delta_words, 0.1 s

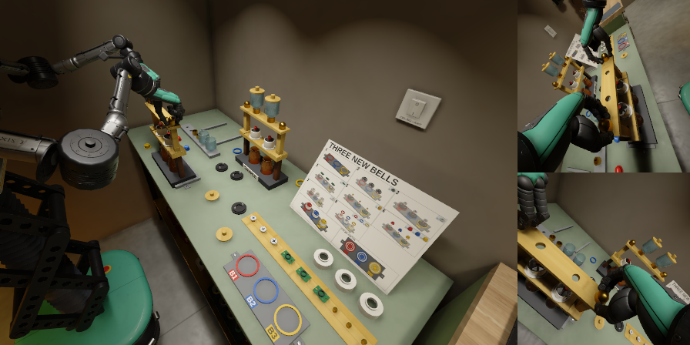R -301 393 775, 0 100 0, 69 0 73, 22, tips 14 30 124, 24 68 125, 7 66 125, -10 41 58, -22 40 53. L -441 394 959, -1 100 1, -86 -1 51, 23, tips 15 -27 125, 24 -65 126, 6 -65 125, -9 -40 59, -21 -39 53. Base. Camera 1443, 3 62 78, 100 -4 0

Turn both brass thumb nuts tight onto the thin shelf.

R near 1 ccw 29 open 7t500496500i500504500m500505500r500500500l500500500 L up 2 near 1 ccw 28 open 7t500504500i500494500m500495500r500500500l500500500 B500500500
